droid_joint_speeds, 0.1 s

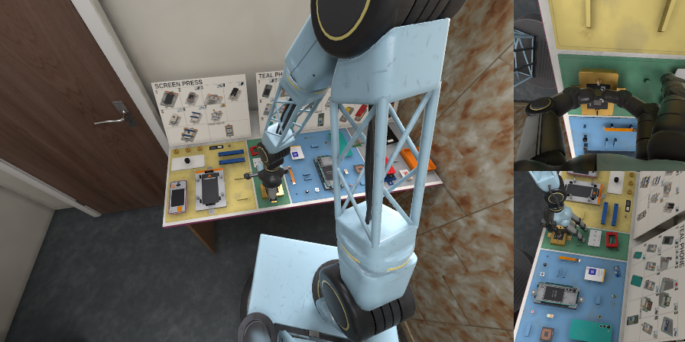R joints -28 28 5 138 -11 14 25, 420 233 26, 0 0 -100, 95 32 0, 9, tips 0 -18 158, 30 108 169, 0 14 160, -30 108 169. Torso joints 530. Camera 8 215 816, 53 9 -84, 17 -99 0

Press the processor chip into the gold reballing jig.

[0.00, 0.00, 0.00, 0.00, 0.00, 0.00, 0.00, 0.94, 0.000, -0.020, 0.000, 0.000, 0.000, 0.000, 0.000, 0.020, 0.000, 0.000, 0.000, 0.000, 0.000]
